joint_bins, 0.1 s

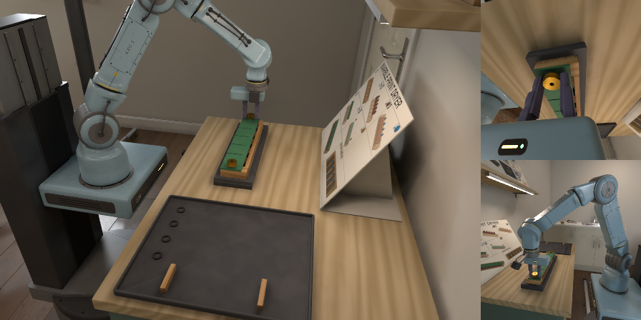R joints -40 27 -18 103 -5 61 88, 495 218 70, 0 1 -100, 100 4 0, 26. Torso joints 354. Base. Camera 655 -872 575, -16 84 -53, 98 20 2

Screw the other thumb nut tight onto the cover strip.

120 129 116 130 135 128 165 64 128 128 128 128
